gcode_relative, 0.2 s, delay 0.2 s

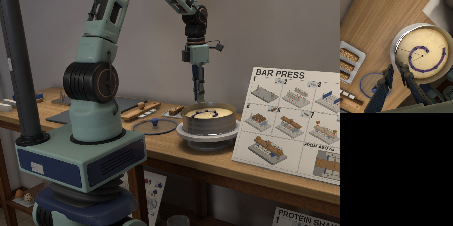R 516 2 147, 0 0 -100, -62 -79 0, 20. Base. Camera -687 -825 538, 75 60 -29, 61 -79 -8

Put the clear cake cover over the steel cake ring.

G91 G1 X-2.7 Y51.7 Z5.0 A0.0 B0.0 C0.0 S48.6
